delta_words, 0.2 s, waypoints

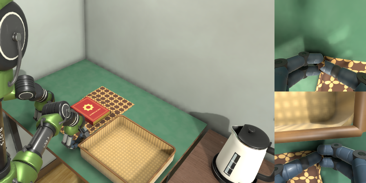R -175 805 687, 0 100 0, -61 0 -79, 0, tips 0 -7 130, 12 4 131, -12 4 131. L -326 805 811, 0 100 0, 61 0 79, 0, tips 0 6 130, 12 -4 131, -12 -5 131. Base. Camera 806, 6 59 80, 99 -10 0

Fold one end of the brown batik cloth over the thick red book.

R right 3 up 29 away 4 open 1t500509494i500493496m500493496 L right 3 up 29 away 4 tipaway 0t500491494i500507496m500508495 B500500500
